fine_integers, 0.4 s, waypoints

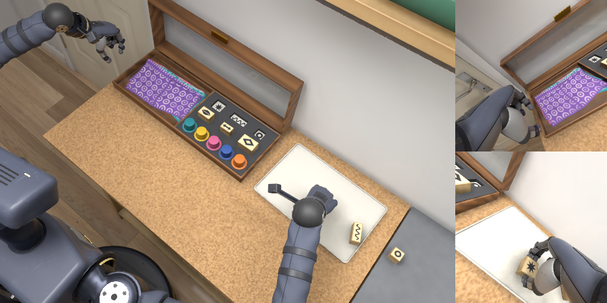R 550 -454 35, 0 0 -100, 100 -4 0, 31, tips 15 24 124, 23 70 125, 7 70 125, -10 40 61, -21 40 55. L 589 273 168, -1 -9 -100, -100 9 0, 19, tips 15 -23 124, 15 -70 126, 6 -43 74, -10 -41 66, -21 -39 60. Base. Camera 55 -492 1081, 43 27 -86, 57 -82 2
55041,-45371,3482,-22597,-21808,0,3102,1477,2437,12396,2337,7041,12503,669,7038,12481,-967,4039,6091,-2068,3973,5484,58863,27330,16764,20791,-22691,920,1880,1471,-2295,12435,1495,-7033,12563,617,-4315,7417,-1023,-4058,6596,-2105,-3941,5950,0,0,0

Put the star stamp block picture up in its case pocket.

55058,-45278,3864,-22598,-21807,-2,1645,1587,3935,11990,2240,6169,12302,633,6355,12268,-965,4087,5744,-2076,3978,5218,58864,27350,16758,20790,-22691,924,1832,1461,-2363,12447,1479,-7009,12561,614,-4334,7404,-1028,-4063,6615,-2141,-3913,5930,5,1,-1
